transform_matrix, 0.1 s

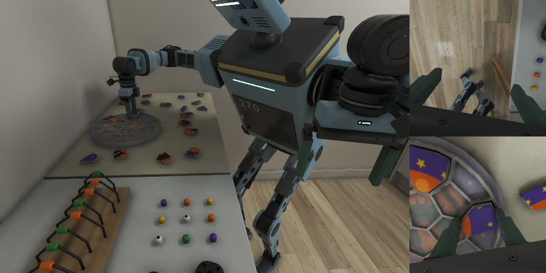R 398 -494 45, 0 1 -100, -68 -73 0, 55. L 392 363 201, 0 0 -100, 61 -79 0, 110. Base. Camera 773 445 439, -58 -66 -48, -76 65 1
right matrix: 0.731 -0.683 -0.003 0.398 -0.683 -0.731 0.005 -0.494 -0.006 -0.002 -1.000 0.045; gripper: 0.055
left matrix: 0.795 0.607 -0.003 0.392 0.607 -0.795 -0.001 0.363 -0.003 -0.001 -1.000 0.201; gripper: 0.110
base: 0.000 0.000 0.000

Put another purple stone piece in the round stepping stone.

right matrix: 0.731 -0.683 -0.002 0.398 -0.683 -0.731 0.005 -0.494 -0.005 -0.002 -1.000 0.040; gripper: 0.045
